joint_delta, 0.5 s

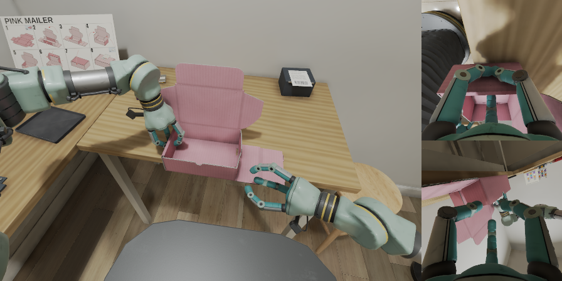R joints 27 58 -58 133 -139 20 140, 393 -63 875, 42 87 -26, -49 46 74, 38, tips 0 -27 146, 23 13 147, -23 14 147. L joints 88 42 -98 95 -111 87 51, 521 201 838, -1 -17 -99, 90 43 -8, 4, tips 0 5 145, 5 -3 143, -15 -10 144. Torso joints 307. Base. Head 8 48. Camera 103 10 1340, 66 9 -75, 14 -99 0

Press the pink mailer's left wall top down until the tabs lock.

R240567573410600103566499t500499500i500500500m499500500 L498503501515498498512496t500485491i484509489m516511490 B500500500
